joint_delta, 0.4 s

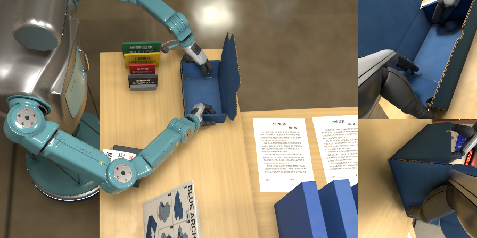R joints 74 21 -91 75 55 -17 -42, 628 1 23, 72 8 -69, -8 100 3, 3, tips 13 36 124, 20 53 125, 5 55 125. L joints 48 43 -47 104 43 -68 24, 540 203 40, -3 0 -100, -93 37 3, 86, tips 12 3 124, 21 -98 126, 5 -99 125. Torso joints 274. Base. Camera 476 -663 1453, 2 41 -91, 99 10 6

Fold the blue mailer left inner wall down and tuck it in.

R492495494486498515493497t506536482i500479490m500488494 L505497496469521540444466t504471501i499518501m499510500 B500500500
